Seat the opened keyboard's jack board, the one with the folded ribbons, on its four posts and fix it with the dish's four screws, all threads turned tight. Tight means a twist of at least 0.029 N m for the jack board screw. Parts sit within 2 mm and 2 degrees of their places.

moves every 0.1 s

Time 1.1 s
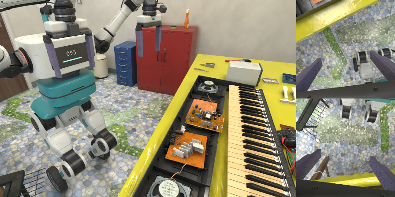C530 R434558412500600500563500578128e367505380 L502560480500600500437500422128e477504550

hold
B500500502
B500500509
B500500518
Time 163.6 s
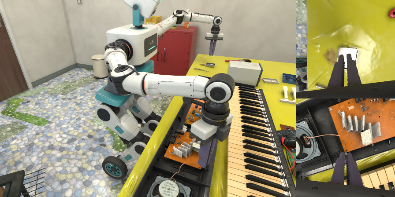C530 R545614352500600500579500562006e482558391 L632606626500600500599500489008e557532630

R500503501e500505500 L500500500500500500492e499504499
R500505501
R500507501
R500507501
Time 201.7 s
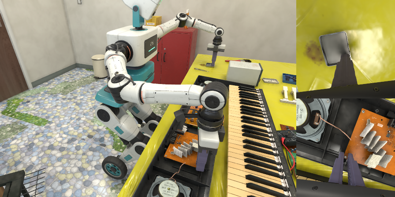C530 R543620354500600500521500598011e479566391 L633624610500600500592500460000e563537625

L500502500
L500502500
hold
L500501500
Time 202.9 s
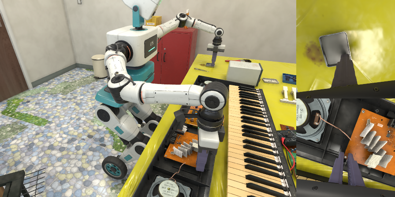C530 R543620354500600500521500598011e479566391 L633624611500600500592500460000e563537625

L499501505
L499501504
L498501504
L498501504
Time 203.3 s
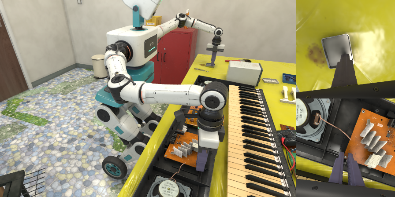C530 R543620354500600500521500598011e479566391 L633624612500600500592500460000e562537626

L498501504
L498501503
L497501504
L497501504
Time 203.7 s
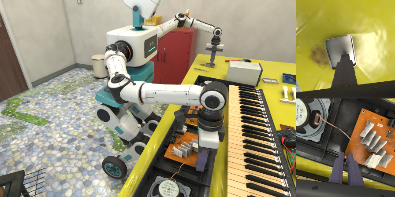C530 R543620354500600500521500598011e479566391 L632624614500600500592500460000e561538627

L497501503
L497501502
L497501501
hold
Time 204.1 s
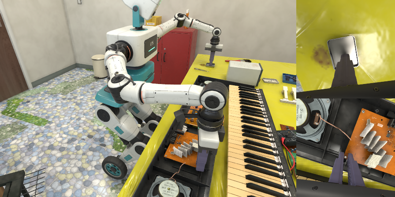C530 R543620354500600500521500598011e479566391 L630624615500600500592500460000e559538629

L500500500
hold
hold
hold
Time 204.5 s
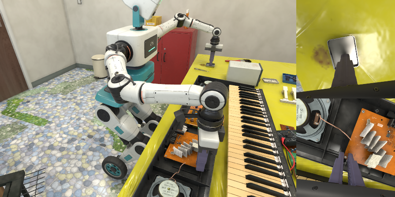C530 R543620354500600500521500598011e479566391 L630624615500600500592500460000e559538629

hold
L500497500
L500493501
L502485505
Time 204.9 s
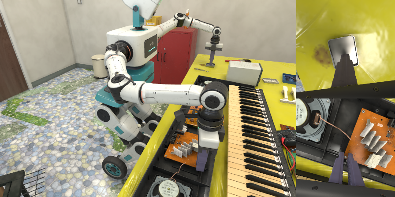C530 R543620354500600500521500598011e479566391 L630622615500600500592500460000e559537629

L504477511
L507470517
L508468522
L507473519
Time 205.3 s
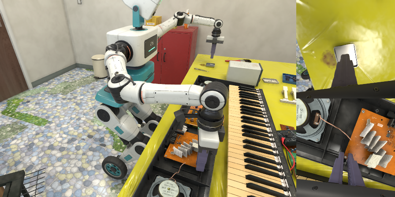C530 R543620354500600500521500598011e479566391 L633611622500600499592500460000e559535628

L505482512
L503491506
hold
hold
hold
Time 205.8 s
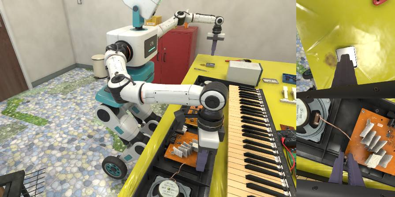C530 R543620354500600500521500598011e479566391 L634605625500600499592500460000e560534627

L499505496501500500513
L498510491501501500500
L497516486500501500500
L496521481499501500500
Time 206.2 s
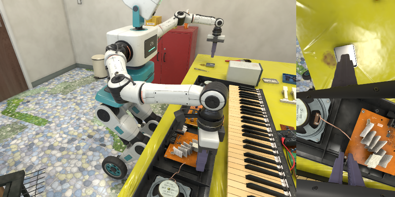C530 R543620354500600500521500598011e479566391 L634610622500600500591501459000e559534627

L496524478500501500500
L496523478500501500500
L497518483
L497512489499501500500
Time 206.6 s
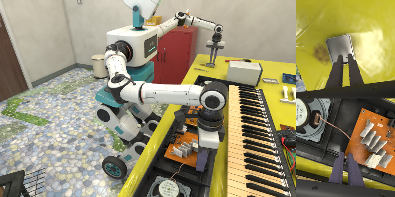C530 R543620354500600500521500598011e479566391 L632619613500600501591501458013e560536627

L498506495
hold
hold
L501501500
L501504500500500499500
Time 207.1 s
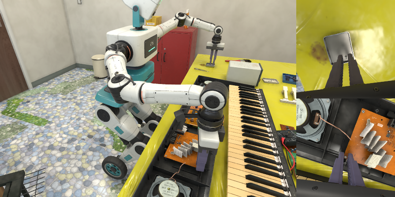C530 R543620354500600500521500598011e479566391 L632621612499600500590500457013e561536627

L500507500
L500508501
L500508501
L500507500
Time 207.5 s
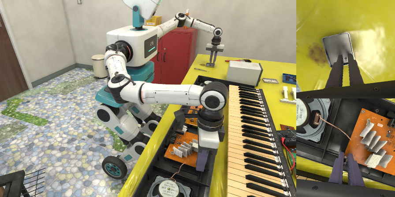C530 R543620354500600500521500598011e479566391 L632624612500600500590500457013e561537627

L500505500
L500503500
hold
hold
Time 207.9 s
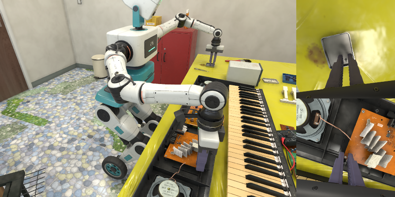C530 R543620354500600500521500598011e479566391 L632626612500600500590500457013e561538627

hold
L500500500500500500494
hold
hold
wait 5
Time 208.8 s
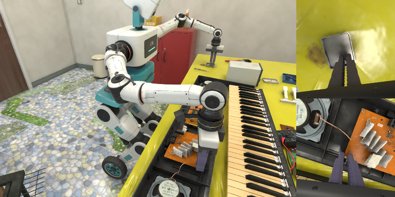C530 R543620354500600500521500598011e479566391 L632626612500600500590500457006e561538627

L500498500
L500496500
L500494500
L500493501
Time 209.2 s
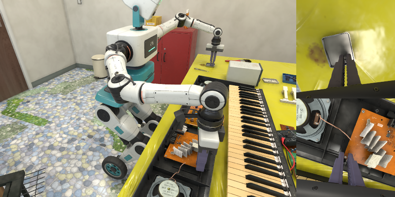C530 R543620354500600500521500598011e479566391 L632624612500600500590500457006e561537627

L502494507
L504497513
L503502511
L502505506
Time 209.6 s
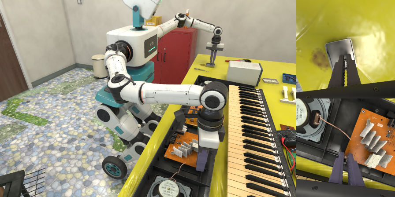C530 R543620354500600500521500598011e479566391 L633623616500600500590500457006e561538627

L501506502
L500505500
L500504500
hold
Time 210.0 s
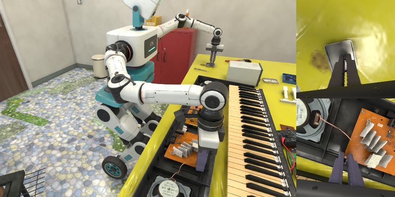C530 R543620354500600500521500598011e479566391 L633625616500600500590500457006e561539627

L500501500
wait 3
L500500500500500500504
hold
hold
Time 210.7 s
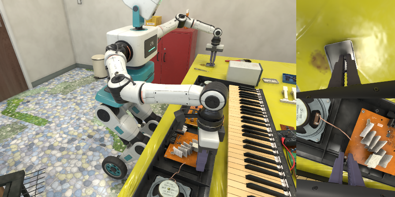C530 R543620354500600500521500598011e479566391 L633625616500600500590500457006e561539627

hold
hold
hold
hold
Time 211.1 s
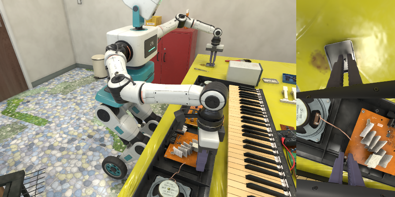C530 R543620354500600500521500598011e479566391 L633625616500600500590500457010e561539627

L500498500
L500495500500501500500
L500492500500505500500
L500491499500512500500
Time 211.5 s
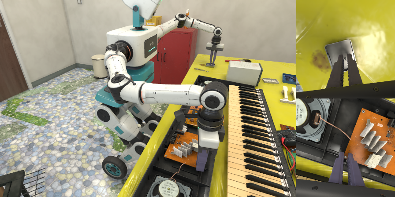C530 R543620354500600500521500598011e479566391 L633623616500600500589500454010e561538627

L500494499500525500500
L499497498500538500500
L499499498501545500500
L499499498500547500500
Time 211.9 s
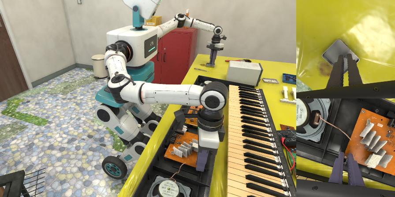C530 R543620354500600500521500598011e479566391 L633621615500600500546500411010e560538628

L499500498500548501500
L499500498500548500500
L499499498500548500500
L499499498500548500500
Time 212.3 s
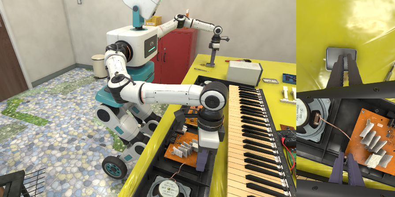C530 R543620354500600500521500598011e479566391 L632621614500600500475500403010e560540629

L499500498501548500500
L499500498500548500500
L499499498500548500500
L499499499500548500500e499497500
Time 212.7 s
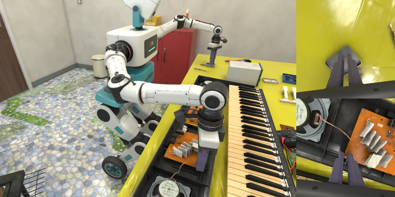C530 R543620354500600500521500598011e479566391 L632621614500600500422500438010e560541630

L499499498500548500500
L499499497500548500500
L499500498500547500500
L499500499500545500500
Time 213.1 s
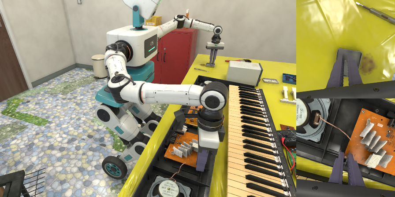C530 R543620354500600500521500598011e479566391 L631621613500600500401500515010e560540630

L499499499500535500500
L500500499500523500500
L500500499500512500500
hold
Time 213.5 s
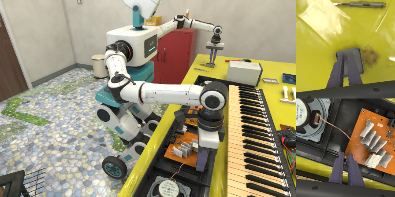C530 R543620354500600500521500598011e479566391 L631621612500600500410500544010e559541630

hold
hold
L500500500500500500490
hold
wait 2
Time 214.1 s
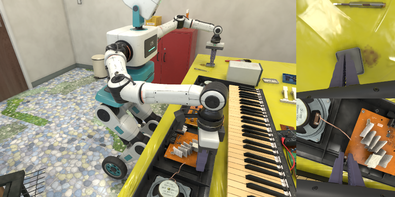C530 R543620354500600500521500598011e479566391 L631620612500600500410500544003e559541630

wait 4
L500500500500500500510
L500500500500500500509
hold
hold
hold
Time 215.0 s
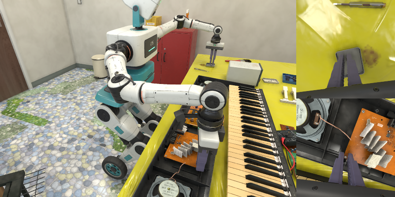C530 R543620354500600500521500598011e479566391 L631620612500600500410500544008e559541630

hold
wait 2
L500502500500499500500
L500503500500498500500
L500505501500497500500e500497498
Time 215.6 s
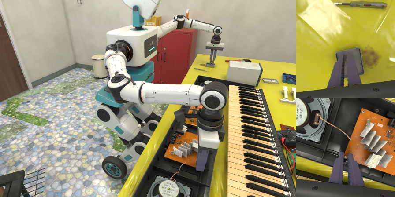C530 R543620354500600500521500598011e479566391 L631621612500600500409500542008e559541630

L499506501500497500500e500496498
L499507500500498500500e499499500
L500507500
L500507501
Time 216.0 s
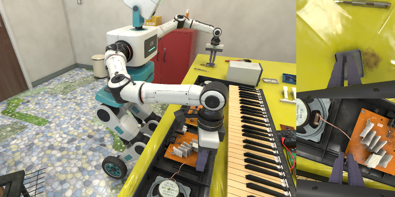C530 R543620354500600500521500598011e479566391 L631624613500600500408500540008e560540630

L500505500
L500503500
L500502500
L500502500
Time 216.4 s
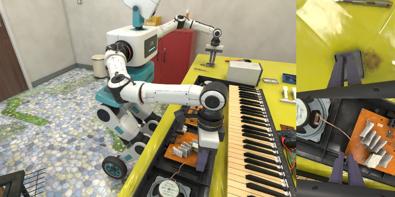C530 R543620354500600500521500598011e479566391 L631626613500600500408500540008e560541629

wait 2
L500501500500500500503
L500500500500500500503
L500500500500500500503
L500500500500500500495
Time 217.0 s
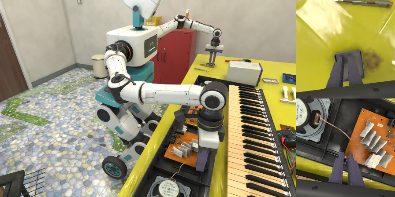C530 R543620354500600500521500598011e479566391 L631626613500600500408500540011e560541629

hold
hold
hold
hold
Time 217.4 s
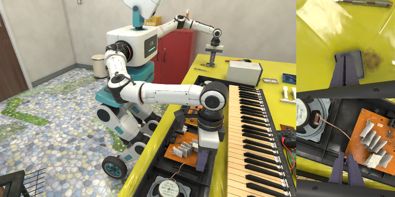C530 R543620354500600500521500598011e479566391 L631626613500600500408500540003e560541630

hold
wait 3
R500496500 L500498500
R500491500 L500495500
R500481500 L499490499
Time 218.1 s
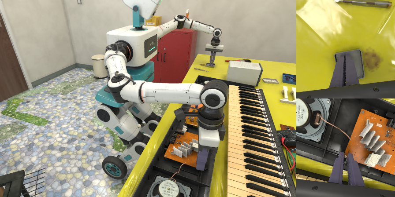C530 R543619354500600500521500598011e479565391 L631625613500600500408500540003e560541630

R501473502500498500500 L499484498
R504470511501489500500 L498476495
R508473523503478500500 L497470491500499500500
R513481536504465499500 L495468486499497500500
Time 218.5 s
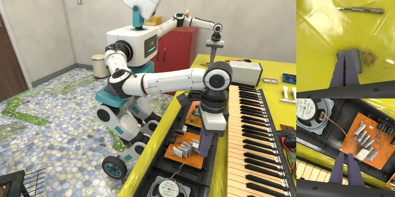C530 R545606359501600502504498600011e481561391 L630615610500600500408500539003e558537630

R516490545505455497500 L493469482499493500500
R516494549506451496500e501497500 L490477475497484501500
R516494550506451495500e502491501 L488486469495475502500e499495499
R517493551506451494500e506493502 L487493465493468503500e498494499
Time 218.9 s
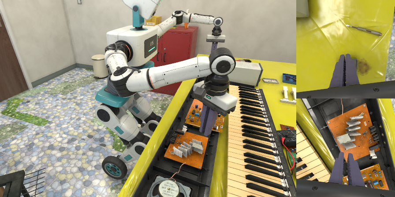C530 R552602380502599511437493577011e482559392 L626604600500600496401501517003e556533630

R518494551506451493500e510498503 L486496463492465504500
R518495550506451491500e510495503 L485497462493464505500e498496500
R517494550506451490500e511496504 L486498462493463506500e499496498
R517493550506451488500e515501505 L486498462492463507500
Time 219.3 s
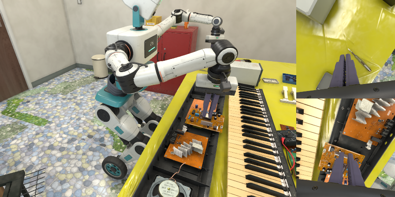C530 R559600403502598520401500512011e487557393 L620603583499599485407493463003e555531629

R517493550506452487500e517504506 L486497462492464508500
R517494550505452486500e519504507 L485497462493464510500
R517494550505452485500e519503508 L486497461493464511500
R517494550505453484500 L486498462493465511500
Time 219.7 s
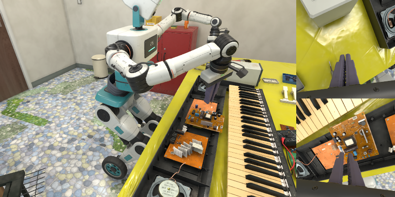C530 R566597422503596529415518450011e495559396 L615602568497597475437479425003e555527627

R518494550505453483500 L485498462493465512500
R517494550504453482500 L485497462493465513500
R517494549504454480500 L486497462493466514500
R517494550505455479500 L486497462494466515500
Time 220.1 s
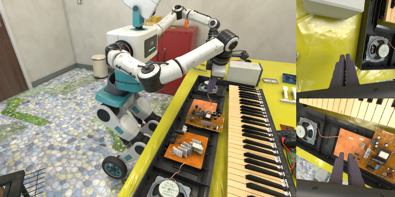C530 R574594447504592539486539409011e505561402 L607601549496592462495462408003e556523624

R517494550504455478500 L486497462494466516500
R518493550504456477500 L486497462494467517500e504498493
R517493550504456476500 L486497463493468518500e507506496
R517494549504456475500 L486497463493468519500e508508497
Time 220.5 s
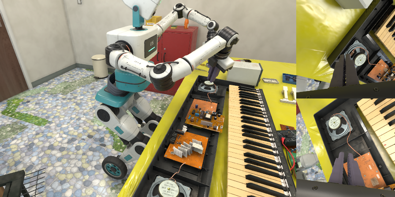C530 R582591470505588548559536428011e515563411 L601599532495588452550461423003e558521620

R517494549503458474500 L486497462494468519500e509508495
R516495548503461474500 L485497462494469520500e509507493
R515497544503465477500 L486497462494470521500e509504490
R511502532502476484500 L487497464494472521500e509503488
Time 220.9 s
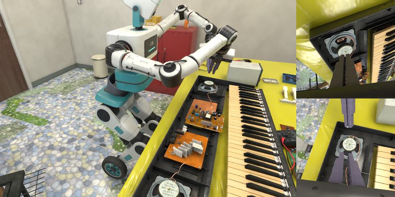C530 R589589491506583555597508478011e525565422 L595598515494581442589478460003e562523616

R506508521501488491500 L487498467495475520500e508502489
R502509511501495496500 L490498475496481516500e507504492
R501507506 L495499485497488510500e505505497
L498500494e502504500
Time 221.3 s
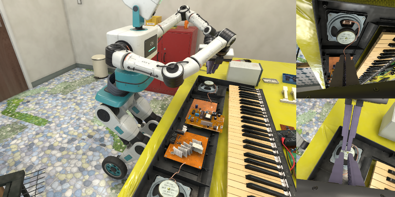C530 R590592497506582557599500490011e526567425 L591597504494577436599499488003e565524612

L499500498499499501500e501502501
Le500501501
L500500500500500500500
hold
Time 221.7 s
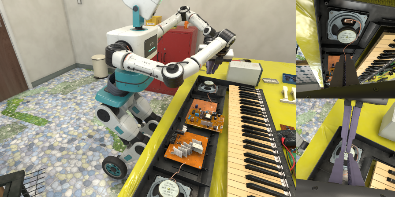C530 R590592497506582557599500489011e526568425 L591598503493576435599500490003e565524612

R500500500
R500502501
R499504502
R499505503
